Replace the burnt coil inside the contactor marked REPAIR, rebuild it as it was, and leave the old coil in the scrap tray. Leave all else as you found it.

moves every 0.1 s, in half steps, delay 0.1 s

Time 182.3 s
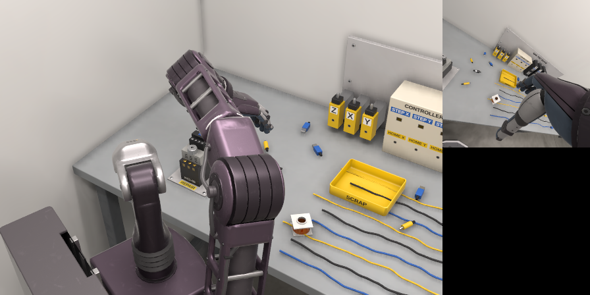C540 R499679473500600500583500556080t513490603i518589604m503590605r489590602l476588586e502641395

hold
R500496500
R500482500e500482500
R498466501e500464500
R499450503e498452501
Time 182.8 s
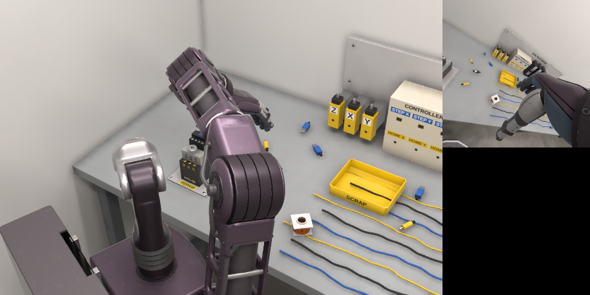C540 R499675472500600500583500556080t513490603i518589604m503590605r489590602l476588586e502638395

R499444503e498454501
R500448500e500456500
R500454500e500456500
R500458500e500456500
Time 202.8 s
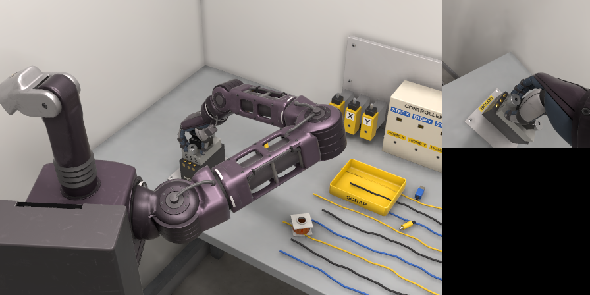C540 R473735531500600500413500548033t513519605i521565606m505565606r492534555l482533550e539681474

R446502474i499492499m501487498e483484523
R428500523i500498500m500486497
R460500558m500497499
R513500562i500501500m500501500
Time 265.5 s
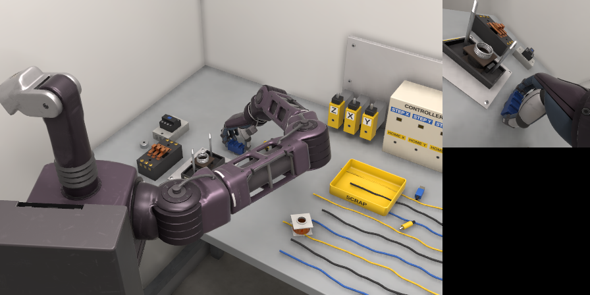C540 R498756558500600500418500557044t513511604i518567605m503567605r489560602l477562591e534696485

R496480498t500496500i500505500m500505500r500506500l500506500
R492466493t500491500i500509500m500509500r500515500l500515499
R476448479t500493500i500507500m500507500
R456440463t500496500i500504500m500504500l500508499
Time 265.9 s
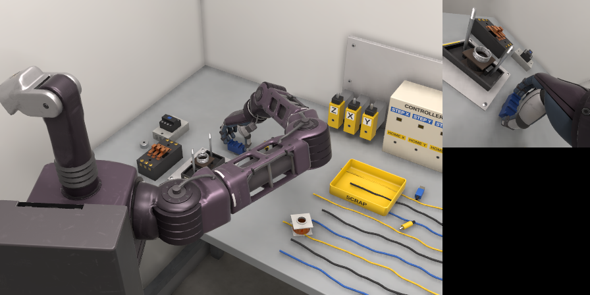C540 R497751557500600500418500557058t513504605i518575605m503575606r489571602l476574592e535694483

R437452446e516464475
R426474436e511468480
R426500436
R434518446
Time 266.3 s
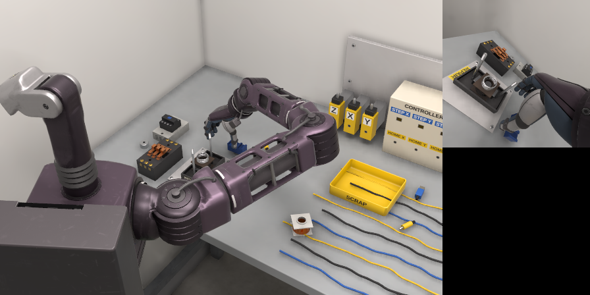C540 R485744547500600500418500557062t513502605i518577605m503577605r489576602l477578591e537687479

R452530461500500500500
R471534478
R487530489
R494522494
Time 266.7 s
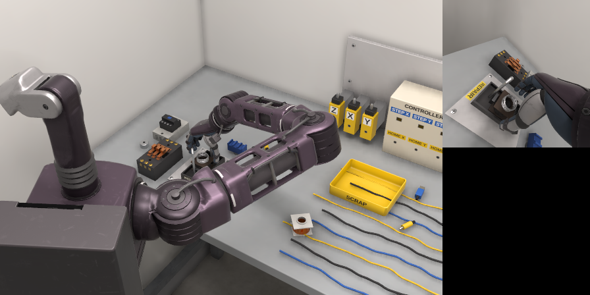C540 R477749541500600500418500558062t513502605i518577605m503577605r489576602l477578591e537688479

R496512498
hold
hold
hold
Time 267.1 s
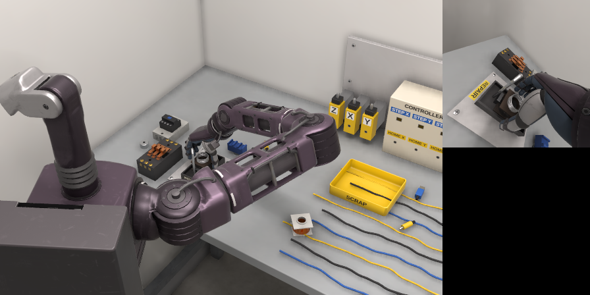C540 R476752540500600500418500557062t513502605i518577605m503577605r489576602l477578591e537689480

Rt502514500i500491500m500492500
Rt502517500i501493501m500495501
Rm500495502
Ri501496501m500496502
Rt501510499i500495501m500494501
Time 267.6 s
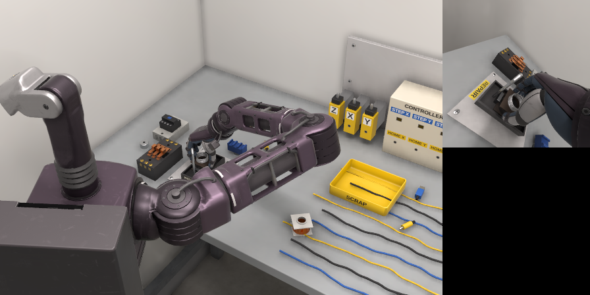C540 R476752540500600500418500557044t515514605i519570606m503571607r489576602l477578591e537689480

Rt501511499i500494501m500493500
Rt501512499i500493500m500493499
Rt501513498i500492499m500493499
Rm500492498
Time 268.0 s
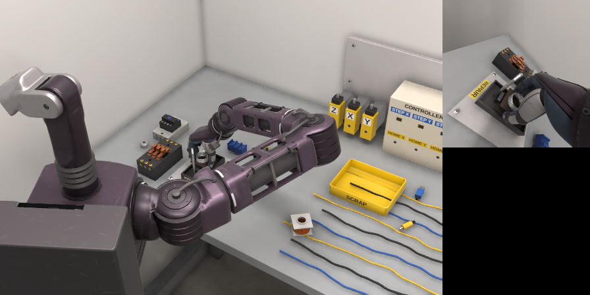C540 R476752540500600500418500557037t515515605i519566607m503565607r489576602l477578591e537689480

R497498499t500512498m500492498
Rt499512499m500492498
hold
Rt498512499
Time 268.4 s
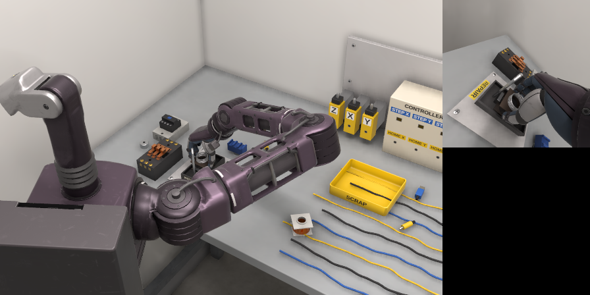C540 R476752540500600500418500557036t515515606i519565607m503562607r489576602l477578591e537689480

R497490499
R497478499
R497462499
R497450499
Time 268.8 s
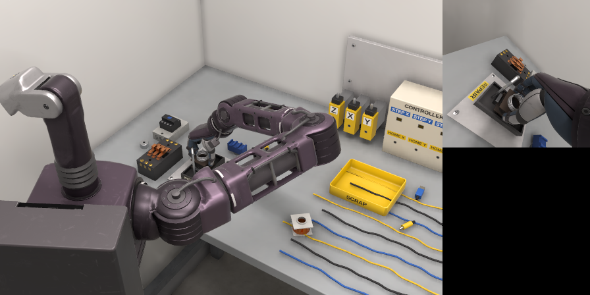C540 R476748540500600500418500557036t514514606i519564607m502562607r489576602l477578591e537688479

R497432499e505472488
R497408499e502460487
R509396495500504500500e505462481
R527402491500512500500e513468467
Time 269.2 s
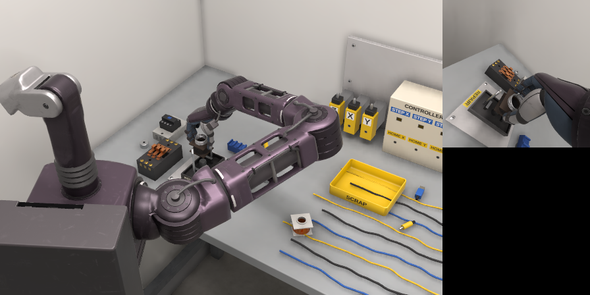C540 R476735540500600500418500558036t513514606i519564607m502562607r489576602l477578591e537684478

R557428486500520500500e523484452
R588462481500526500500e534504434
R609488477500530500500e538520422
R615498475499530498500
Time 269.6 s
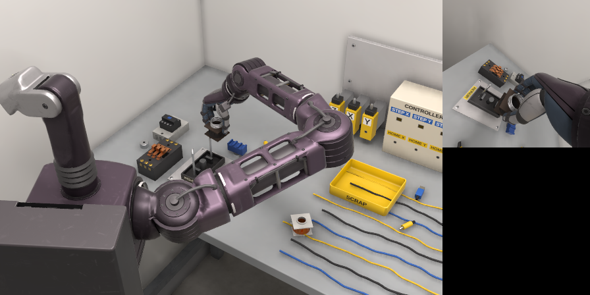C540 R492723537500600500429500571036t513514606i519564607m502562607r489577602l477578591e543681464

R612500475499530498500
R612500475499532498500
R613498476500532500500
R615498475500532500500
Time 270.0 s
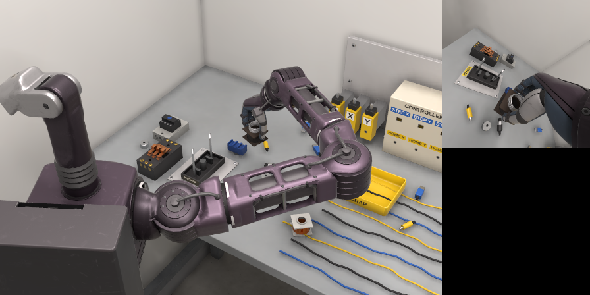C540 R512723532500600500444500583036t513514606i519564607m502562607r489576602l477578591e547686453

R613498476499530498500
R613498476499530498500
R613498476499532498500
R613500476499532498500
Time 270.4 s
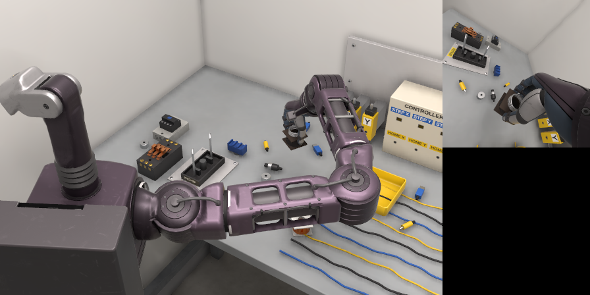C540 R538723526500600500465500594036t513514606i519564607m502562607r489577602l477578591e549692440

R613504476501532497500
R613510476501530497500
R609524477500530500500
R603542478500532500500
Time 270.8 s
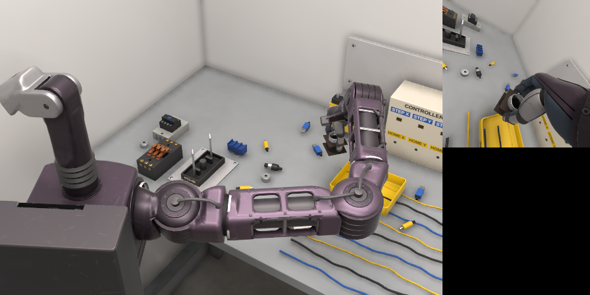C540 R561725521500600500485500599036t513514606i519564607m502562607r489577602l477578591e549694436

R585560483499530498500
R560572488501528497500
R533568493501522497500
R511554496501516497500
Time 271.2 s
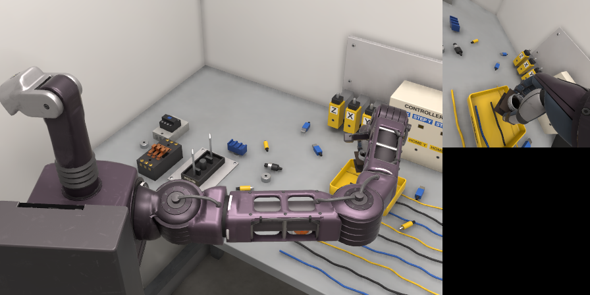C540 R574737518500600500503500600036t513514606i519564607m502562607r489577602l477578591e549696434

R500532500
R497512502500504500500
hold
hold
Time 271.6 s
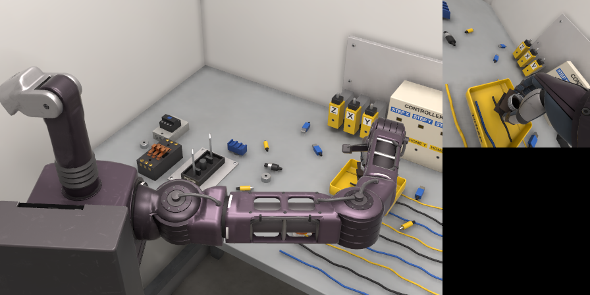C540 R575743518500600500509500600036t513514606i519564607m502562607r489577602l477578591e549697433

R497498499
hold
R496508498
R494526497
R491538496
R494536497
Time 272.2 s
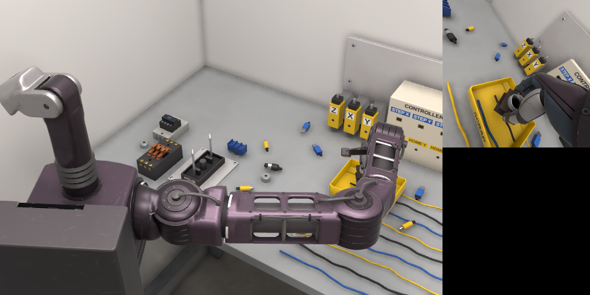C540 R574746518500600500509500600036t513514606i519564607m502562607r489577602l477578591e549697433

R496530498
R497524499
R498518501
R498514501
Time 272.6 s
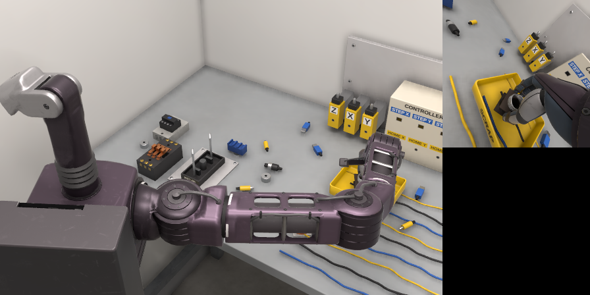C540 R574752517500600500509500600036t513514606i519564607m502562607r489577602l477578591e549697433

R497508499
hold
hold
R497500499
hold
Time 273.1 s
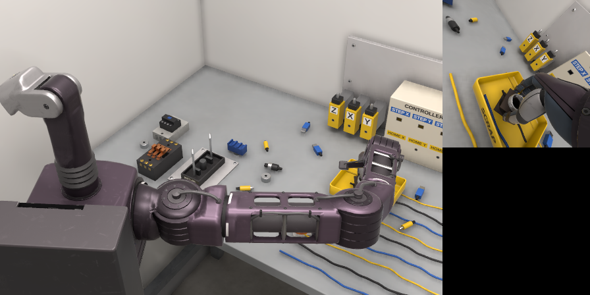C540 R574754517500600500509500600036t513514606i519564607m502562607r489577602l477578591e549697434

Rt499504499i500496500m500495499
Rt500501500i500499500m500498500
Rt500499500i500501500m500501500r500501500l500501500
Rt500498500i500504500m500504500r500504500l500503499
Rt500496500i500506500m500506500r500506500l500505498
